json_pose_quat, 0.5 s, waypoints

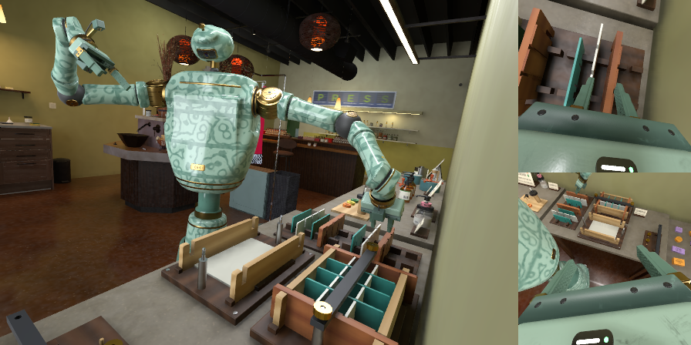R 396 -169 1329, 8 78 -62, 98 4 19, 110. L 234 675 958, -54 25 -81, 42 91 0, 38. Base. Camera 1113 422 1245, -97 -18 -18, -20 98 10
{"right": {"position": [0.396, -0.169, 1.329], "rotation": [0.252, -0.593, -0.676, -0.358], "gripper": 0.110}, "left": {"position": [0.234, 0.675, 0.958], "rotation": [0.303, -0.206, -0.928, -0.065], "gripper": 0.038}, "base": [0.000, 0.000, 0.000]}

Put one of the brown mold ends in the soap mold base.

{"left": {"position": [0.212, 0.706, 0.951], "rotation": [0.309, -0.204, -0.927, -0.069]}}
